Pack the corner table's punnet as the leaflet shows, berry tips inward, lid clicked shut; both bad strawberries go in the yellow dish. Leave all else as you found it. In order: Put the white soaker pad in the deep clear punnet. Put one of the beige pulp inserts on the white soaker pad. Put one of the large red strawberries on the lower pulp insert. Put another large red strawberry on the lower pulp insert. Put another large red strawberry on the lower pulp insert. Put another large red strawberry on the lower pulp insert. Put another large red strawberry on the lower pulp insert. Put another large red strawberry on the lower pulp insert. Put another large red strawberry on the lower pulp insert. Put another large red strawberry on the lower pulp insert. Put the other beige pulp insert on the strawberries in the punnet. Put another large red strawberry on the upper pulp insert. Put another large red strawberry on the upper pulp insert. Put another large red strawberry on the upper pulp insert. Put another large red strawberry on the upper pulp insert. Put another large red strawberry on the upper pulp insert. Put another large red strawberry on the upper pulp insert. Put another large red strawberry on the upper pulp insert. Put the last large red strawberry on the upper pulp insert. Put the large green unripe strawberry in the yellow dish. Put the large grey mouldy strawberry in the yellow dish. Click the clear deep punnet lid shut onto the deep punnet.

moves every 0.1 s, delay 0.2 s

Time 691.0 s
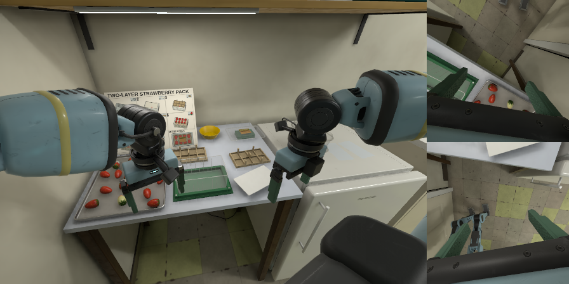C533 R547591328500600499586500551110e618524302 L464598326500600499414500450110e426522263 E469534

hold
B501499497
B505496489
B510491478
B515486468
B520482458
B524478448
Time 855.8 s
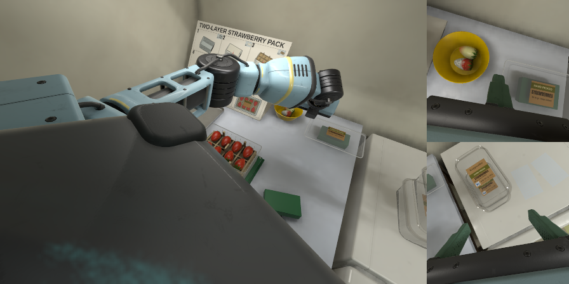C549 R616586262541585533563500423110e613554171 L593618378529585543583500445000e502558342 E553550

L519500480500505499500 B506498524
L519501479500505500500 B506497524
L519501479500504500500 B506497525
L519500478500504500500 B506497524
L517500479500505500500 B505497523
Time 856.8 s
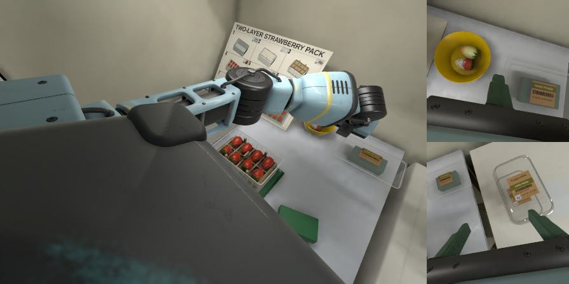C549 R616586262541585533563500423110e613554171 L612618356536585538572500431000e517559328 E553550

L511499482501504500500 B504498518
L510500484500503500500 B504498517
L510501485500503500500 B504498516
L509500486500503500500 B504498514
L507500488500503500500 B503499513
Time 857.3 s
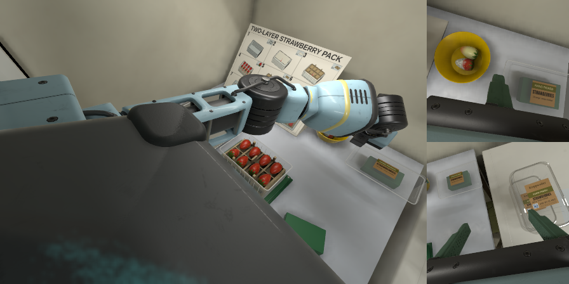C549 R616586262541585533563500423110e613554171 L619618346538585535568500426000e522559322 E553550

L506500489 B503499511
L505500490500502500500 B502499509
L505500493 B502499507
L504500494500501500500 B501499506
L502500496 B501499504
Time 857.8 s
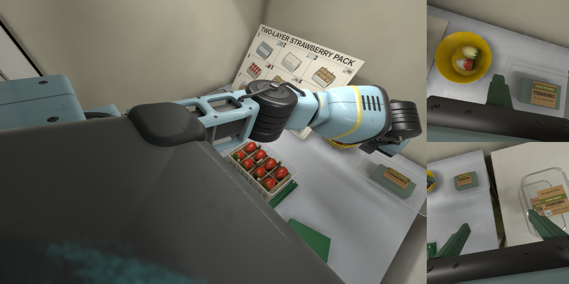C549 R616587262540585533563500423110e612554170 L622618340540585534564500423000e524559318 E553550

L500500499
L500500499
hold
hold
hold
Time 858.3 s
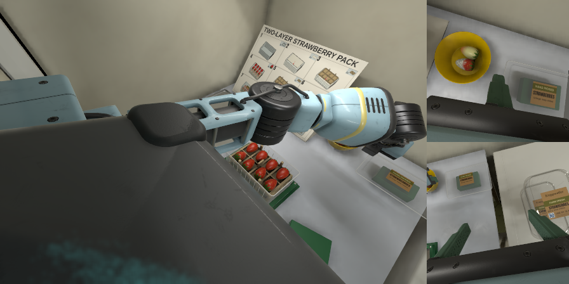C549 R616587262540585533563500423110e612554170 L623618339540585533564500423000e525559317 E553550

E492502
E469505
E436509
E404513
E386515
E386515
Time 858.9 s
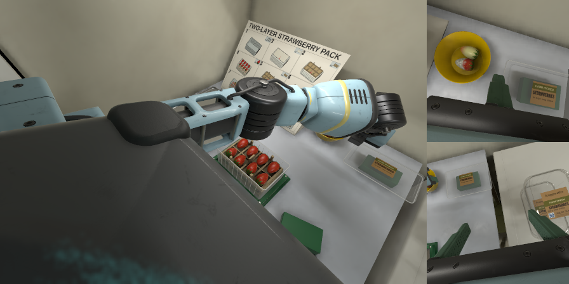C550 R611586275537585537571500430110e618553182 L611617352536585537572500430000e515559319 E547551

E406513
E440508
hold
hold
hold
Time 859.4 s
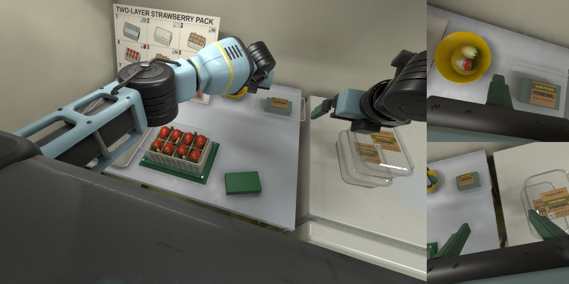C554 R571585329511585551598500478110e625552254 L530616394511585551598500478000e466557316 E515555

hold
hold
hold
R503506510500500500460
R506513521500500500460
R509521534500500500460
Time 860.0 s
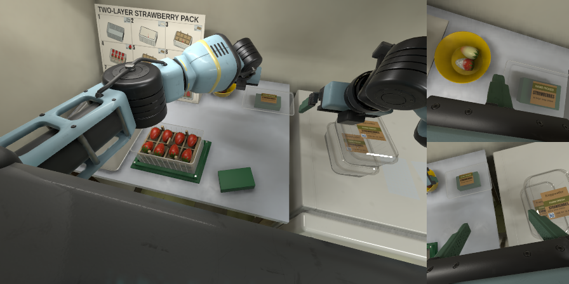C555 R569586332510585551598500480106e624552257 L526616394510585551598500481000e464557315 E514555

R512526543500500500460
R513530548500501499460
R513530549501501499460e480509519
R514530550501500500460e477508520
R515529550501500500466e473509522
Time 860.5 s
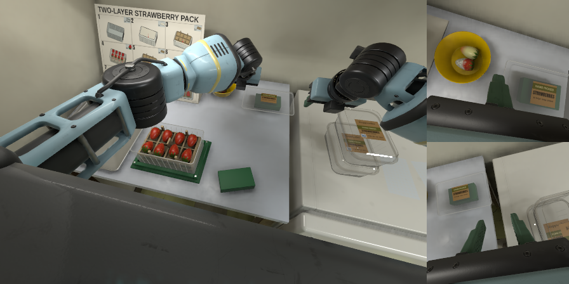C555 R575600354511586550598500479034e616558265 L526616394510585551598500481000e464557315 E514555

R514530548e469509524
R512527545501500499500
R509519536
R506512524
R504506512
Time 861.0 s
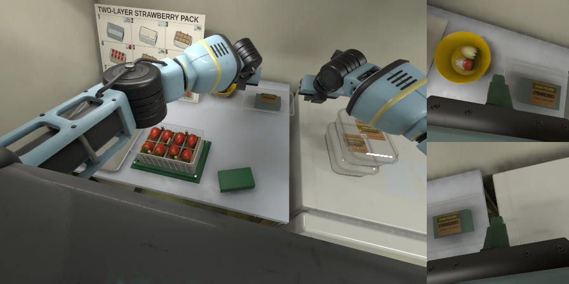C555 R581614377511586550598500479000e603562275 L526616394510585551598500481000e464557315 E514555

hold
R500500501501501500500
hold
R500500500
R499501500 L500501500
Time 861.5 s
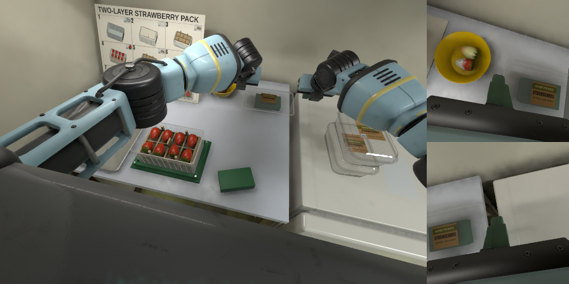C555 R582617381511585551598500478000e596563279 L526616394510585551598500481000e464557315 E514555

R494510501 L500507499
R489520502500499500500 L500515498500501500500
R490525502 L500521499
R496522501 L501521499500501500500
R499514500 L502519498
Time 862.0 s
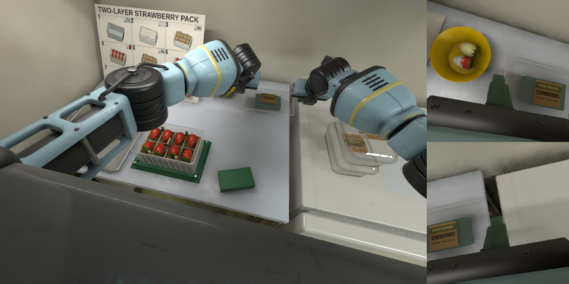C555 R579624382511585551598500479000e592566279 L526622394511585551598500480000e465560314 E514555

L501514499
R498499501 L502508500
R495500501 L505503499
R494500502 L506500499
R494500501 L506500499
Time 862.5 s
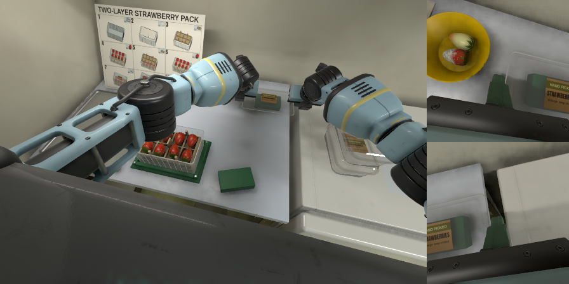C555 R578627382511585551598500479000e590568280 L527628393511585551598500479000e469563312 E514555

R494500501
R494499501 L506498497
R494493500 L505492496
R493485497 L506485494
R493482488e519492493 L506481486
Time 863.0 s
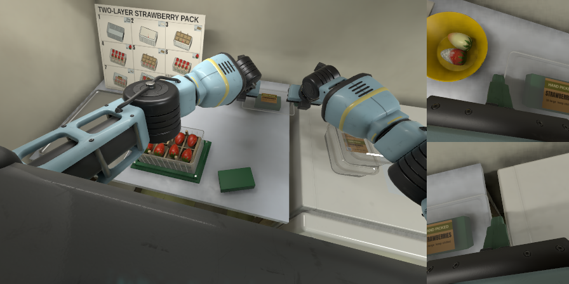C555 R578627382512585551598499478000e590567280 L528627393510586551598501480000e469563312 E514555

R491483479e526493489 L504482477
R484484476 L497482473
R475484476 L488483473
R464482477 L478482474500502498500
R456481477 L470480474
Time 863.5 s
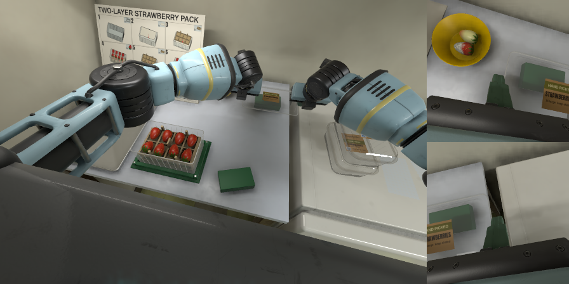C555 R574617372513585551597499478000e601565275 L524618384509585552598501480000e452558319 E514555

R451481477500499502500 L466480474
R450481477e493494507 L466480474
R450483476500499502500e490493509 L465482473499502499500
R449485475 L464485472
R447489475500499502500 L464488472
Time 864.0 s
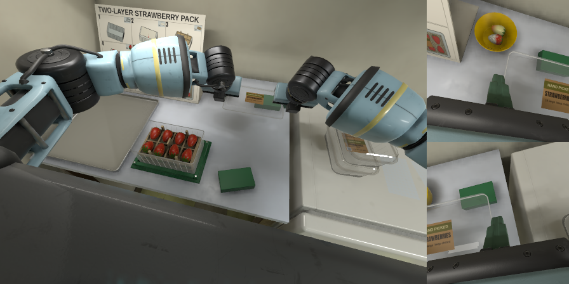C555 R553608359514585551597499477000e601562276 L503608371510585552598501479000e424552320 E514555

R447492475 L463492472
R446495474 L463496472e456494485
R446498474 L463499472
R446500474500499502500 L463500471499503498500
R446501473e468504512 L463501471
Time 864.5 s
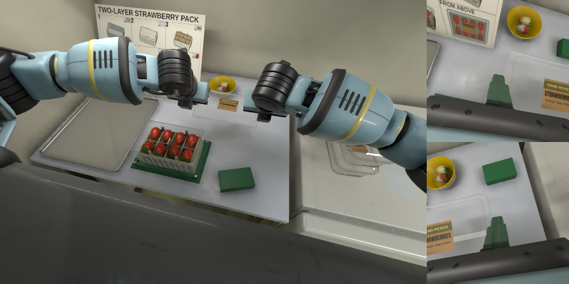C555 R533604347514585551597498476000e593563280 L482605359510585552598502479000e404550315 E514555

R446499473e467502511 L463500472
R446499473e464504510 L463500471
R446500473e461505508 L463500471499502499500
R447500474501499502500 L464501471
R452499477 L469500474
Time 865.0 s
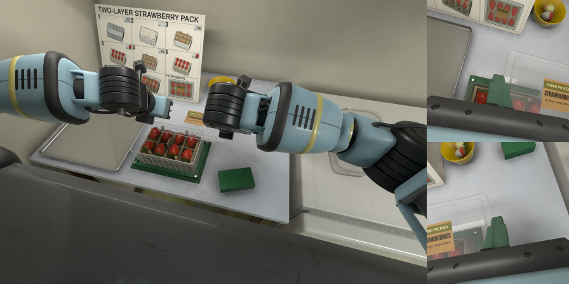C555 R509604333515585550597498475000e577565285 L458605345510585551598501478000e380549300 E514555

R458499480 L475501477499503498500
R466499485 L483501482
R474499490 L491500487
R483499494 L500500491
L506500495
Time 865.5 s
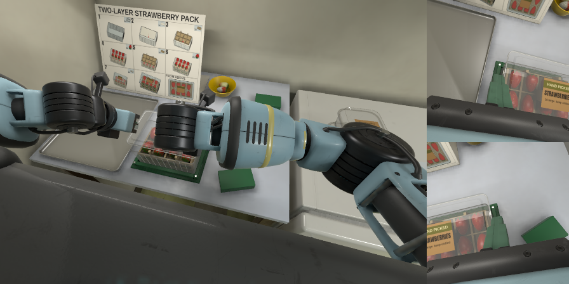C555 R490605322516585550597498474000e559567287 L440605335511585552597502477000e363547279 E514555

hold
hold
R494502499501498501500 L508506496499502497500
R497505498501498500500 L508512495499502496500
R498506498500498499500 L508513495499501495500
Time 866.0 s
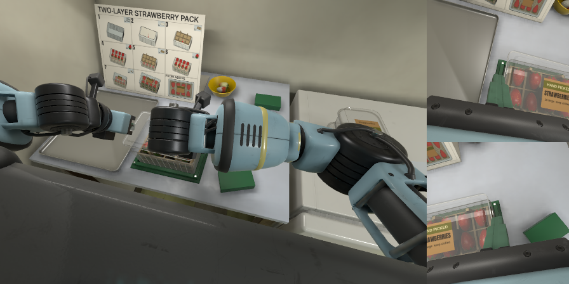C555 R490605321516585550597497474000e558568287 L439606335511585551597501477000e362547278 E514555

R497504499 L508509496499501496500
R496502499 L507505497
R495500500501499501500
hold
R494499500
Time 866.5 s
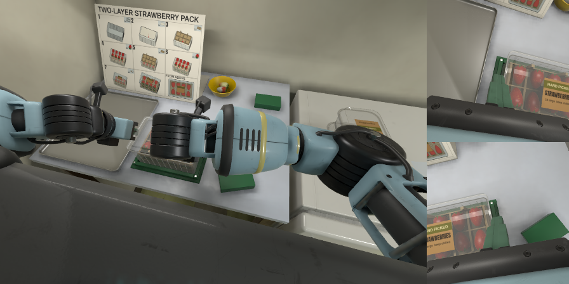C555 R491608321518585550597494475000e558568287 L440610334514585551597498477000e362548278 E514555

hold
R494502500 L505502497
R494504500 L505505498
R494505500 L505506498
R494505500e499499500 L506505498
R495505500 L506505497
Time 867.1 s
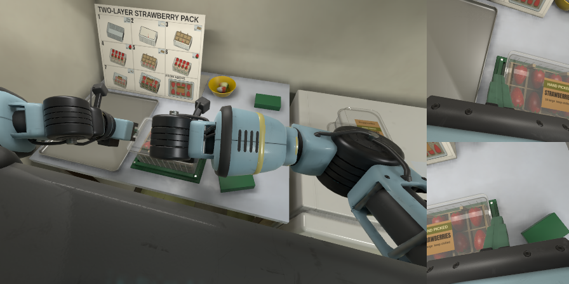C555 R490609321518585550597494475000e558569286 L440612334514585551597498477000e362548278 E514555

R495504500 L506504497
R495504500 L506504497
R495504500 L506504497
hold
R495502500
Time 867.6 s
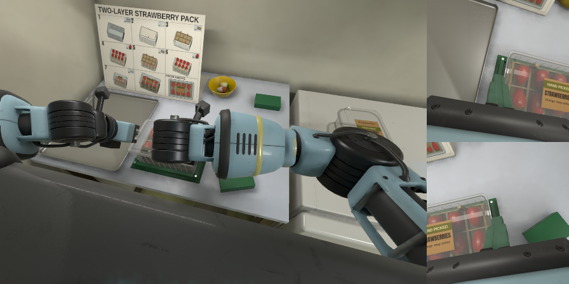C555 R490611321518585550597494475000e558569287 L440613334514585551597498477000e362549278 E514555

R495499500 L506500497
R495497500 L506497497
R495496500
hold
hold
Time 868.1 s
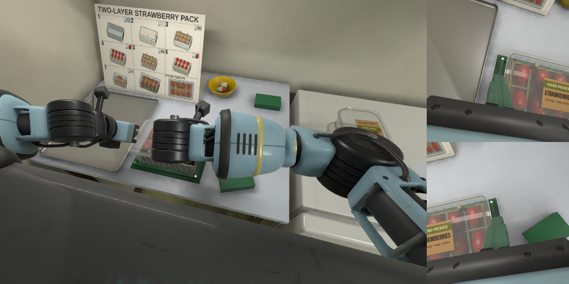C555 R490610321518585550597494475000e558569286 L440613334514585551597498477000e362549278 E514555

hold
R494500500 L506500498
R495501499 L505501498
R500501498 L501501499
R504499497 L497499500
R505491498 L495491500
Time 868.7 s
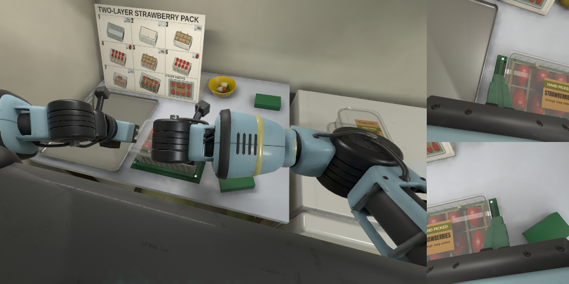C555 R490611321518585550597494475000e558569286 L440613334514585551597497477000e362549278 E514555

R504482499e506483505 L496482500500500499500
R504470500e505466509 L496470500
R504462499500500500540e505457510 L496462501500500500540
R503458499500500500540e504453508 L497459501500500500540
R502460499499501500540e503453505 L498461500500500500540
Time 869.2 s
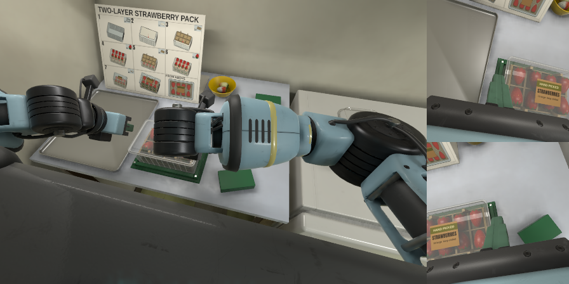C555 R493599320516585551597496476000e561557289 L437601334516585551597496476005e359545273 E514555

R502469500499501500537e502460502 L498469500500500500531
R501480500e502470500 L499481501
R501490501500500500500e501484500 L499491501
Re501495500
L500500500
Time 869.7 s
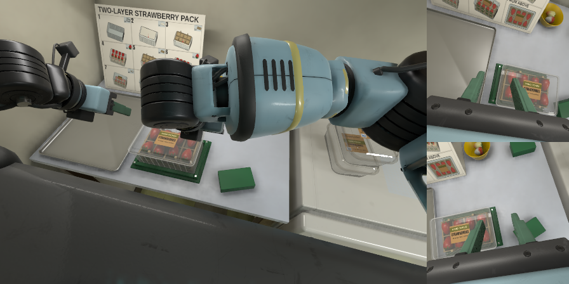C555 R493584320516585550597496476050e562539291 L437587335516585551597496476050e359543272 E514555

hold
hold
hold
hold
hold
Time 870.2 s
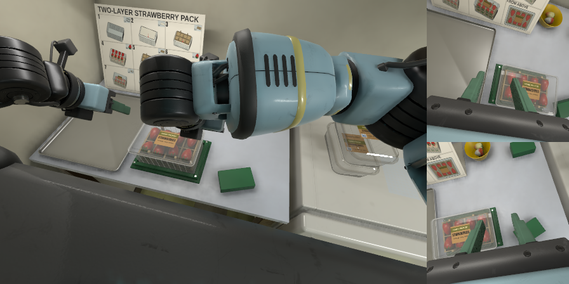C555 R494584320516585550597496476050e562539291 L437587334516585551597496476050e359543272 E514555

hold
hold
hold
hold
hold
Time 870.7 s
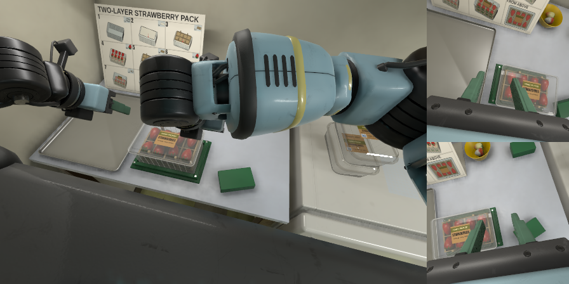C555 R494584320516585550597496476050e562539291 L437587334516585551597496476050e359543272 E514555

done
